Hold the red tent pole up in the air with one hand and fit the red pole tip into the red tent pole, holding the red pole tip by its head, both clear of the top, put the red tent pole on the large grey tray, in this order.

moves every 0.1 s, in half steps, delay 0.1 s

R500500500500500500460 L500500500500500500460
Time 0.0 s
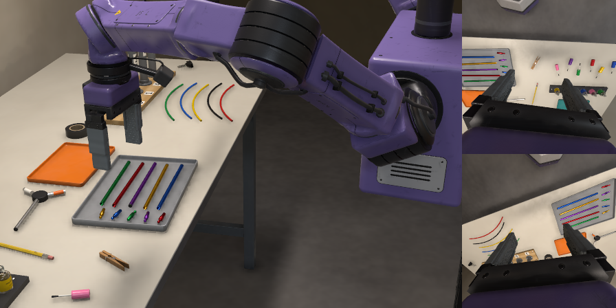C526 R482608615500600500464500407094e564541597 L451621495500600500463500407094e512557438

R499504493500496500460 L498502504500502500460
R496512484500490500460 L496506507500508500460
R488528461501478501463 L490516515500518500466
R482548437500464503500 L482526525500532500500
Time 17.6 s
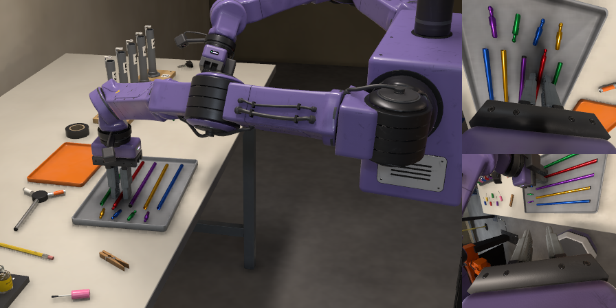C526 R481635578470578446500557582030e569582649 L437678562500600500402500517016e492601502

hold
L500486500
L500468500
L500434500
L501406499
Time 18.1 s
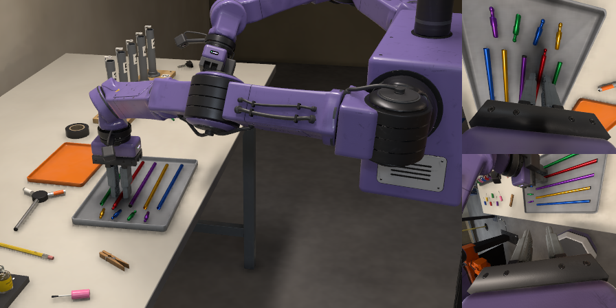C526 R480635578470578446500557582030e569582649 L437678562500600500402500517016e492600502

L503384500
L501378499e502442484
L500396500
L500424500
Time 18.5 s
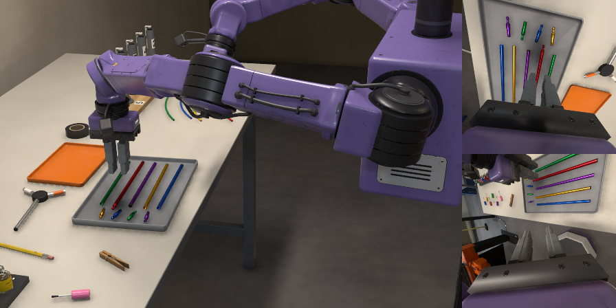C526 R481635578470578446500557582030e569582649 L437660562500600500402500517016e492591499

L500458500
hold
L500494500
hold
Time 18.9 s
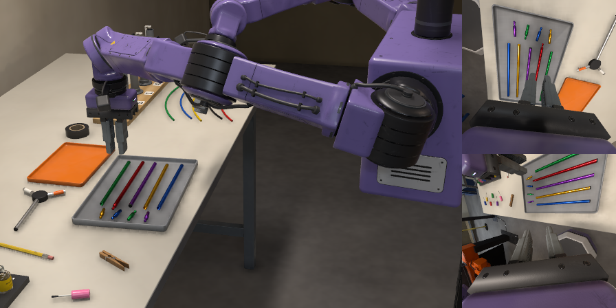C526 R481635578470578446500557582030e569582649 L437651562500600500402500517016e492587499

hold
hold
hold
hold
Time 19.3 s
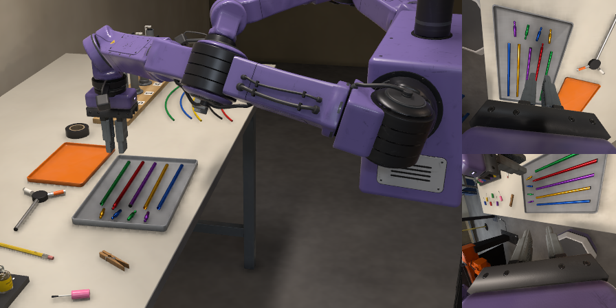C526 R480635578470578446500557582030e569582649 L437651562500600500402500517016e492587499

hold
hold
hold
hold
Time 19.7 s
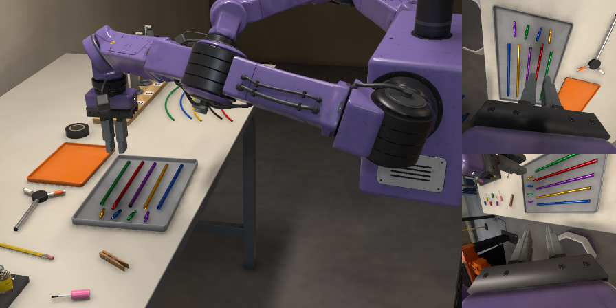C526 R480635578470578446500557582030e569582649 L437651562500600500402500517016e492587499

done
